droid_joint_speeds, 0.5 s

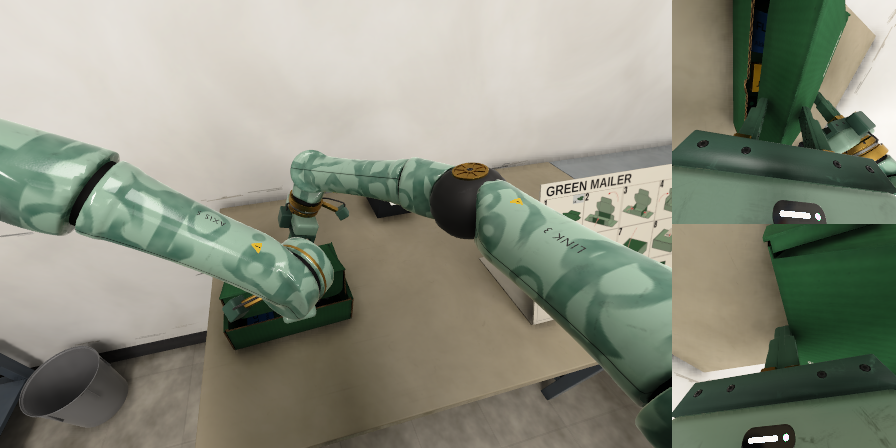R joints 87 6 -102 46 129 -75 -36, 596 -23 78, -1 31 -95, -100 -4 0, 0. L joints 113 -2 -125 109 83 -78 56, 457 -14 133, 56 2 -83, 83 3 56, 45. Torso joints 348. Base. Camera 142 -20 570, 71 -17 -68, -24 -97 0

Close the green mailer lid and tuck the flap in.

[0.01, 0.01, 0.00, 0.02, -0.01, 0.01, 0.01, 0.86, -0.09, 0.11, 0.10, -0.15, 0.38, 0.17, -0.49, 0.31, 0.000, 0.000, 0.000, 0.000]
